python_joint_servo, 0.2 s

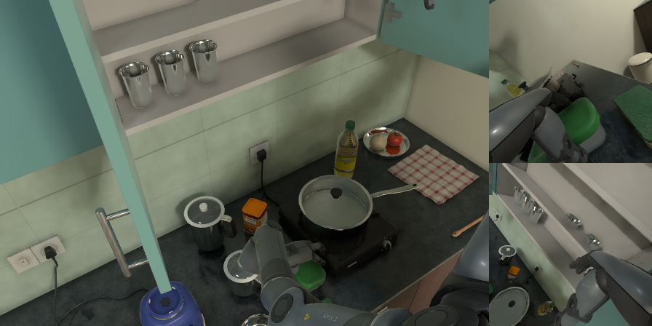R joints 53 121 -18 114 114 -78 28, 468 -379 729, 0 0 -100, 100 0 0, 96, tips 17 -13 122, 29 106 124, 6 107 125, -18 107 121. L joints 44 6 -60 42 103 -55 -94, 471 -84 45, -7 -22 -97, 28 93 -23, 92, tips 17 -2 123, 29 -102 125, 6 -119 118, -17 -100 122. Torso joints 802. Camera 110 483 1093, 52 -52 -68, -74 -67 -6
right.servo_j([0.923, 2.105, -0.309, 1.988, 1.989, -1.361, 0.485])
right.gripper.move(0.096)
right.move_thumb(0.017, -0.013, 0.122)
right.move_index(0.029, 0.106, 0.124)
right.move_middle(0.006, 0.107, 0.125)
right.move_ring(-0.018, 0.107, 0.121)
left.servo_j([0.764, 0.109, -1.056, 0.739, 1.803, -0.962, -1.645])
left.gripper.move(0.092)
left.move_thumb(0.017, -0.002, 0.123)
left.move_index(0.029, -0.102, 0.125)
left.move_middle(0.006, -0.119, 0.118)
left.move_ring(-0.017, -0.100, 0.122)
torso.move(0.802)

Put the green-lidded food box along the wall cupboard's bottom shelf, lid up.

right.servo_j([0.922, 2.106, -0.314, 1.985, 1.990, -1.357, 0.480])
left.servo_j([0.772, 0.074, -1.045, 0.675, 1.805, -0.968, -1.676])
left.gripper.move(0.091)
left.move_thumb(0.017, -0.004, 0.123)
left.move_index(0.029, -0.101, 0.125)
left.move_middle(0.006, -0.122, 0.117)
left.move_ring(-0.018, -0.098, 0.122)
